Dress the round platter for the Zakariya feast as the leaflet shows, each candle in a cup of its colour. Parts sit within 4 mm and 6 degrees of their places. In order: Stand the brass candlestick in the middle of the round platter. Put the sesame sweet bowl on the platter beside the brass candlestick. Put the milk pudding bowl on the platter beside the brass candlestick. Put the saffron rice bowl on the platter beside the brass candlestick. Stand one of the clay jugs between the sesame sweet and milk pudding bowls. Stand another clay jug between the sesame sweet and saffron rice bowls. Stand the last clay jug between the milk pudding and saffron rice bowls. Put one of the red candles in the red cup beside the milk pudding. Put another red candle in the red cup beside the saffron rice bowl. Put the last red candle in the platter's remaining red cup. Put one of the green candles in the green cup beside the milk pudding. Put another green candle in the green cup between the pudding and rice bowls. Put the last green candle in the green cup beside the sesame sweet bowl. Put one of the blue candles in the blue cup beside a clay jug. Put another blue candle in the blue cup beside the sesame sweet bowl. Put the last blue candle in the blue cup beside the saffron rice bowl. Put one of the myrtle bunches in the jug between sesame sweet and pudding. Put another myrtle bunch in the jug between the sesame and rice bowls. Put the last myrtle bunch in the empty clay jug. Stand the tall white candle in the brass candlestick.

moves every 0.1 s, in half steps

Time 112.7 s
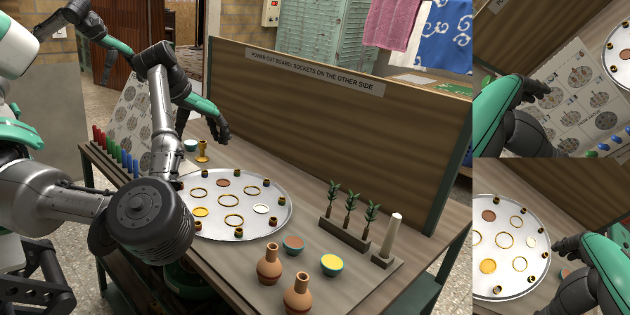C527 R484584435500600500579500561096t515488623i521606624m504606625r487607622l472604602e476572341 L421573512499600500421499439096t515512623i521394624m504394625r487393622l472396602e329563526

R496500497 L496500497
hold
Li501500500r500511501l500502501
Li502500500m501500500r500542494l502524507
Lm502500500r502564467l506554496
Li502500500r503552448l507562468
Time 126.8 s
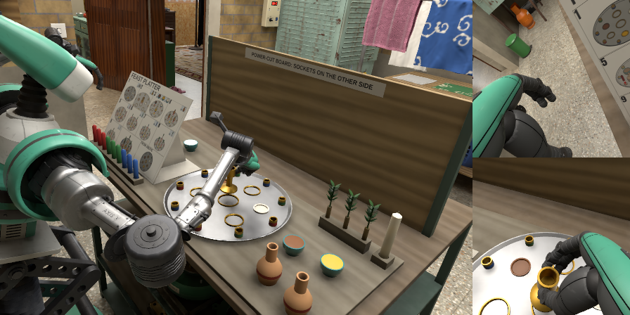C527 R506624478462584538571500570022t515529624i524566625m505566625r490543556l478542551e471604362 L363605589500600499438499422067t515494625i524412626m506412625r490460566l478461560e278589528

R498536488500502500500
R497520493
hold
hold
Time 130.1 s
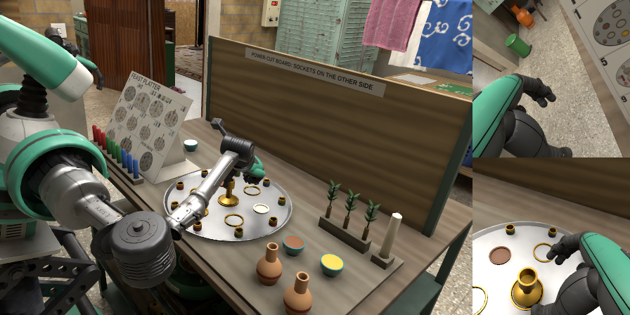C527 R512627468471590534576500565067t515506624i524587626m506588625r490541566l478539560e468600359 L363605589500600499438499422067t515494625i524412626m506412625r490460566l478461560e278589528

R558512423482514487500
R561516417478516484500
R561516417476518484500
R561516417474518484500
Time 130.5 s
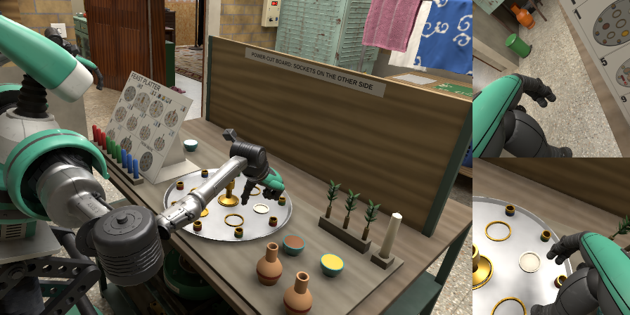C527 R526630451485596521584501555067t515506624i524588626m506588625r490541566l478539560e463594354 L363605589500600499438499422067t515494625i524412626m506412625r490460566l478461560e278589528

R561516417474518484500
R562516419478518484500
R560516419480516486500
R555518424484512489500
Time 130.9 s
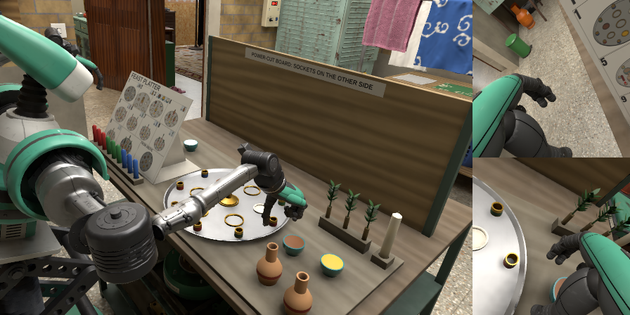C527 R541634433496600507590501544067t515506624i524588626m506588625r490541566l478539560e461592353 L363605589500600499438499422067t515494625i524412626m506412625r490460566l478461560e278589528

R548518433487510492500
R535518451491506492500
R519518471495504495500
R507512485496502497500
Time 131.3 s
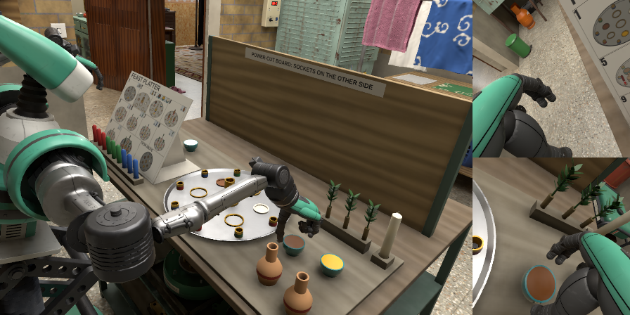C527 R548638424500600501592500540067t515506624i524588626m506588625r490541566l478539560e461591352 L363605589500600499438499422067t515494625i524412626m506412625r490460566l478461560e278589528

hold
hold
hold
hold
R496514499
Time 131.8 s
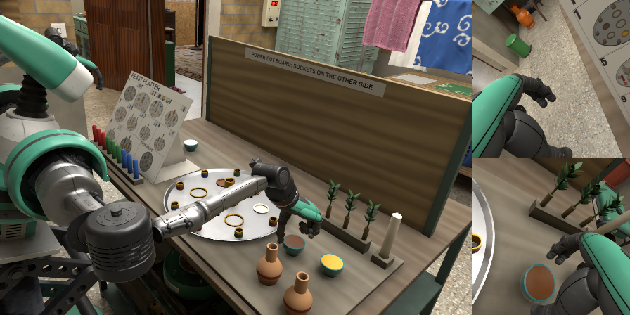C527 R548638424500600500592500540067t515506624i524588626m506588625r490541566l478539560e461591353 L363605589500600499438499422067t515494625i524412626m506412625r490460566l478461560e278589528

R496526499t500504500i500498500m500497500
R496530499502498500500t500506500i500496500m500495500
R496526497t500506500i500496500
R497516495t500505500i500496500m500495500
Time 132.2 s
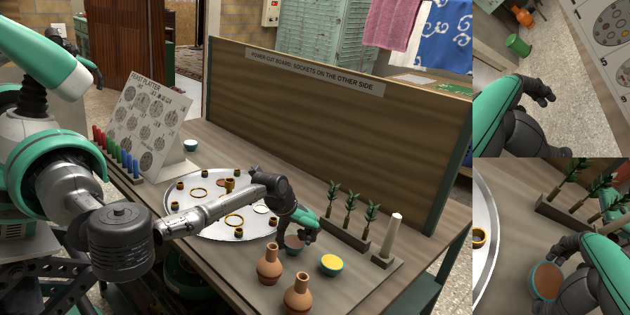C527 R548644425500600501592500540058t515511624i524584626m506584625r490541566l478539560e461591353 L363605589499600499438499422067t515494625i524412626m506412625r490460566l478461560e278589528

R497506495t500504500i500496500m500495500
R498502498t500504500i500495500m500495500
Rt500504500i500495500m500495500
Rt500499500i500495500m500501500
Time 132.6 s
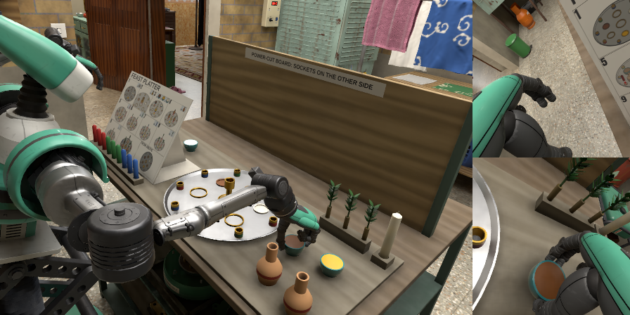C527 R548644425500600501592500540052t515513624i524579626m506580625r490541566l478539560e461591353 L363605589500600499438499422067t515494625i524412626m506412625r490460566l478461560e278589528

Rt500506500i500497500m500497500
Rt501521497i499491499m500491498r500500498l501500498
Rt503535492i499485497m500484496r500500497
Rt503537489i498482496m500482495l501500497
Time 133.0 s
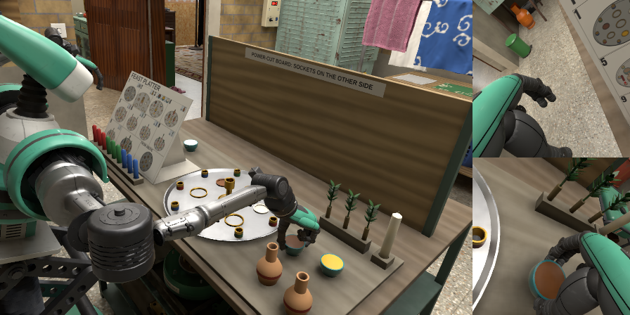C527 R548644425500600501592500540048t515516624i524578626m506579625r490541564l479539558e461591353 L363605589500600499438499422067t515494625i524412626m506412625r490460566l478461560e278589528

Rt503538489i498480496m500480495r500500497
R496498497r500500497l501500498
R496486497m500480494l500500498
R496470501500498498500i498480496r500500497l500500498
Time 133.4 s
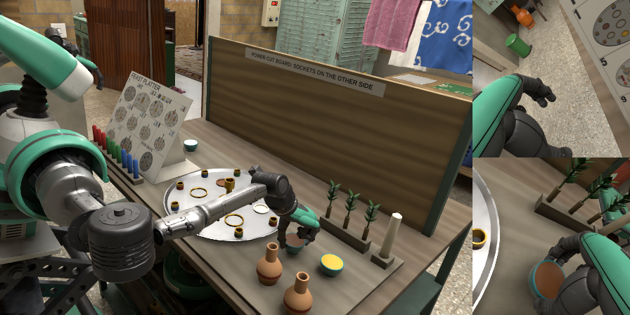C527 R548642425500600501591500540048t515516625i524578625m506579625r490540561l479540555e461591353 L363605589499600499438499422067t515494625i524412626m506412625r490460566l478461560e278589528

R489458514500496498500
R484452534500494500500t504538488r500501497l500501498
R478458555498494500500
R474470573500494500500
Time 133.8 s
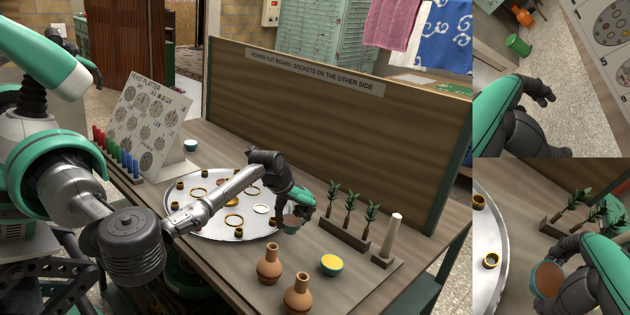C527 R545633435500600501590500544048t515516625i525578625m506579625r490541558l479540553e465595355 L363604589500600499438499422067t515494625i524412626m506412625r490460566l478461560e278589528

R470484584500492500500r499501498l500501498e557574569
R466490592500490500500e558568579
R466494594500488498500
R466498596500486500500r500501499l500501499
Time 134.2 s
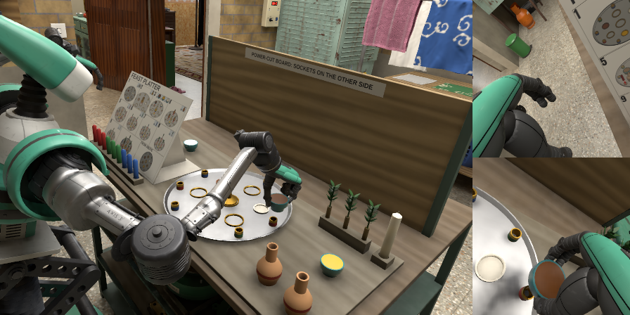C527 R538630455500600500586500551048t515516625i525578625m506579625r490542556l478541551e474606367 L363605589499600499438499422067t515494625i524412626m506412625r490460566l478461560e278589528

R464498593500486500500
R460498593500486500500
R454498590502486498500
R451498587502486498500
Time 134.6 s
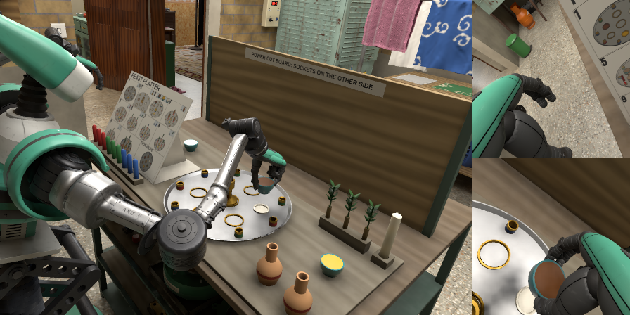C527 R531630473500600500581500559048t515516625i525578625m506579625r490543556l478542551e481613382 L363605589499600499438499422067t515494625i524412626m506412625r490460566l478461560e278589528

R444496580500486500500
R434498576500486500500
R426498569502488500500
R421500560502490500500
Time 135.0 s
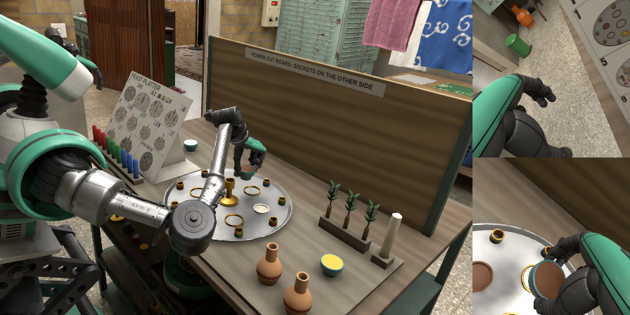C527 R518629490500600500575500567048t515516625i525578625m506579625r490543556l478542551e483616394 L363605589499600499438499422067t515494625i524412626m506412625r490460566l478461560e278589528

R425508550500492500500
R430516543500492500500
R444530533500494500500
R460540522500496500500t505538488r500501500
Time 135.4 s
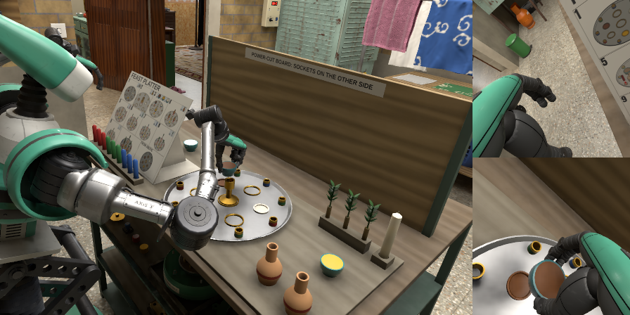C527 R502634501501600500571500571048t515516625i525578625m506579625r490543556l478542551e484618402 L363605589499600499438499422067t515494625i524412626m506412625r490460566l478461560e278589528

R476540512
R489534504502498502500
R494520499
R499506496500498500500
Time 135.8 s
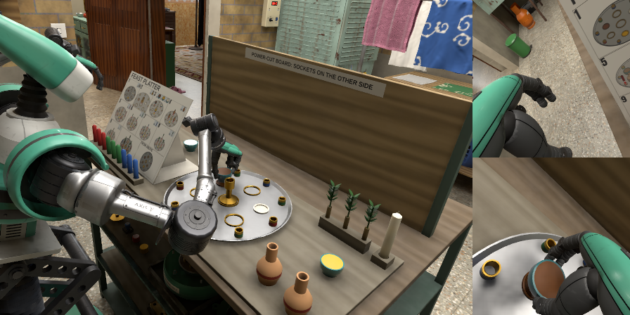C527 R500640502500600501570500572048t516516625i525578625m506578625r490543556l478542551e483621402 L363605589499600499438499422067t515494625i524412626m506412625r490460566l478461560e278589528

hold
hold
R496504497498500498500
R498508498
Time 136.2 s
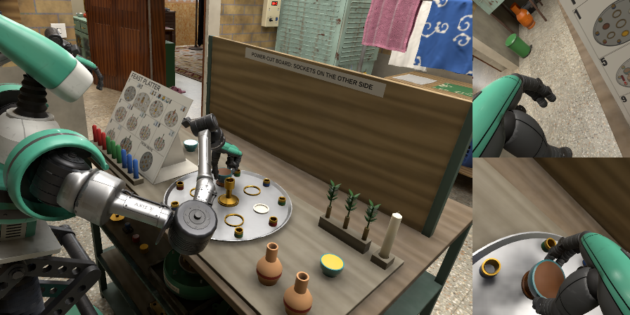C527 R500640502501600499569500572048t516516625i525578625m506578625r490543556l478542551e483621402 L363605589500600499438499422067t515494625i524412626m506412625r490460566l478461560e278589528

R498512498
R498514498t502529493i497484497m500485496
R496510497t500510499i499495500m500495499
R498506498t500499500i500501500m500501500
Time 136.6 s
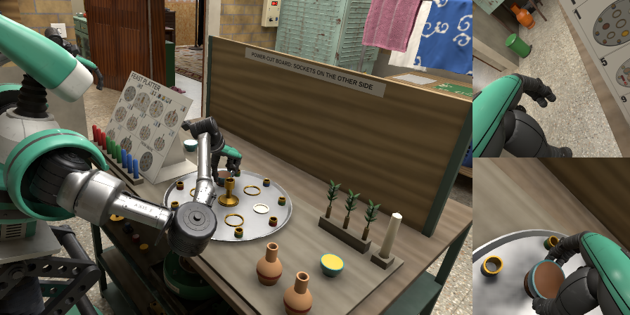C527 R500643502501600499569500572049t516515625i524579626m506579625r490543556l478542551e483621401 L363605589499600499438499422067t515494625i524412626m506412625r490460566l478461560e278589528

Rt500499500i501501500
Rt500499500i500502500m500502500
Rt500499500i500502500m500502500
Rt500494500i500506500m500506500r500499501l500499501
Rt500491500i500509500m500509500r500500503l501497503
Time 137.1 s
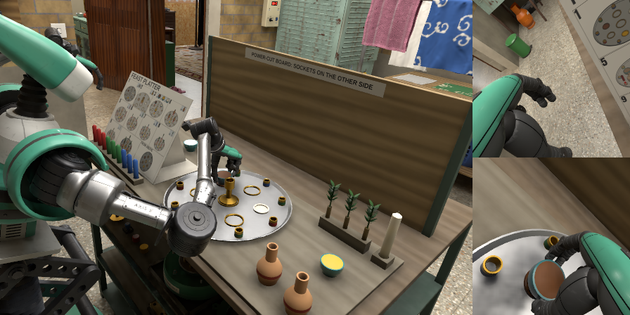C527 R501643502501600499569500572056t516512625i525582626m506582625r490543556l478542551e483621401 L363605589500600499438499422067t515494625i524412626m506412625r490460566l478461560e278589528

Rt499493500i499506500m500507500r500499505l501497504
Rt499497500i499502500m500502500r500497505l501499505
Rt499501500i499499500m500499500r500498506l500500504
Rm500498500l500500502
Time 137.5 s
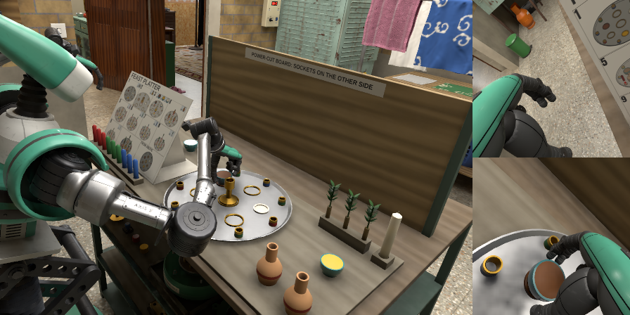C527 R501643502501600499569500572068t515505625i524588626m506588626r490540562l479540556e483621401 L363605589500600499438499422067t515494625i524412626m506412625r490460566l478461560e278589528

R496496497l500500502
R496482497r500500502
R498464500502498502500t500499500i500501500m500501500l500500502
R500444502503496505500e503490531
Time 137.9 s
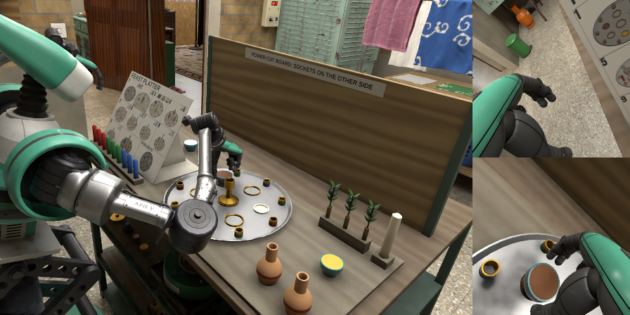C527 R500639502500600500569500573066t515506625i524588626m506587625r490540565l478539558e483620402 L363605589499600499438499422067t515494625i524412626m506412625r490460566l478461560e278589528

R499430504505494509500l501500501e504486537
R500426514504492511500
R502434527504490511500
R503450541506490511500
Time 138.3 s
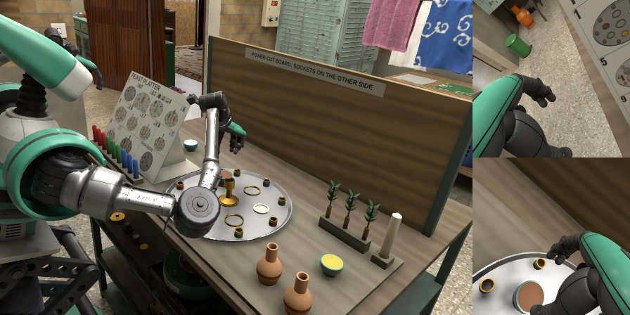C527 R501622507492600503564503577068t515506625i524588626m506588625r490540566l479539559e484616409 L363605589499600499438499422067t515494625i524412626m506412625r490460566l478461560e278589528

R501472553508488512500
R499494567510488514500
R498510575509486516500
R484522581511482518500
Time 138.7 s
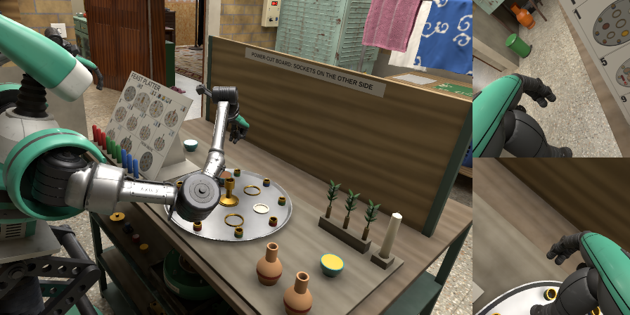C527 R500621522480598508555505584068t515506625i524588626m506588625r490540566l479539559e484614421 L363605589499600499438499422067t515494625i524412626m506412625r490460566l478461560e278589528

R472526582513482520500
R458530582514480523500
R444530580514480523500
R435532574515480521500e465520573
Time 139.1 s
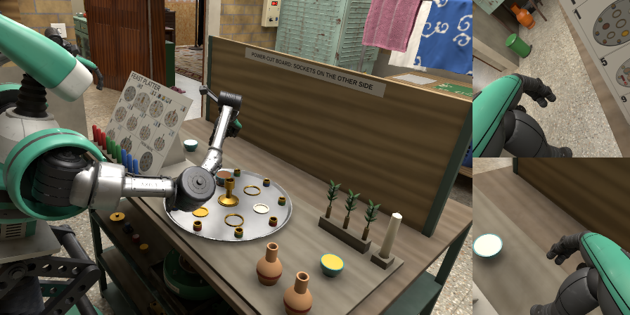C527 R490627541462592512540504591068t515506625i524588626m506588625r490540566l479539559e479616434 L363605589499600499438499422067t515494625i524412626m506412625r490460566l478461560e278589528

R429532571513482520500e460520570
R426532567511484518500e460512566
R424526564511486516500e466496557
R431528557510488514500
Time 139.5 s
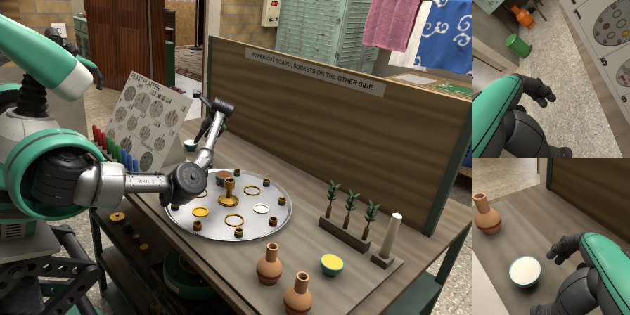C527 R474633556449585514528502596068t515506625i524588626m506588625r490540566l479539559e473619445 L363605589500600499438499422067t515494625i524412626m506412625r490460566l478461560e278589528

R441526547506492511500
R458526531505494507500
R475520516
R489512504502500502500
